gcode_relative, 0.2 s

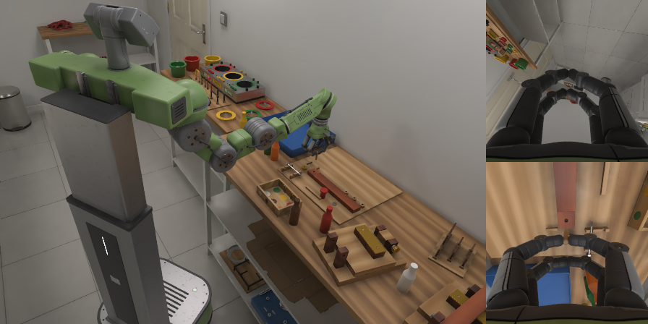R 575 -494 118, 0 0 -100, -85 53 0, 4, tips 19 -11 130, 18 9 130, -18 6 129, -18 -6 129. L 357 549 263, 61 35 -71, -74 57 -35, 0, tips 18 8 146, 18 -5 146, -18 -7 146, -18 6 146. Base. Camera -672 -759 961, 72 35 -59, 46 -89 4

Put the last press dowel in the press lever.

T1 G91 G1 X-0.8 Y-1.1 Z-31.9 A-0.1 B0.1 C0.0 S0.3
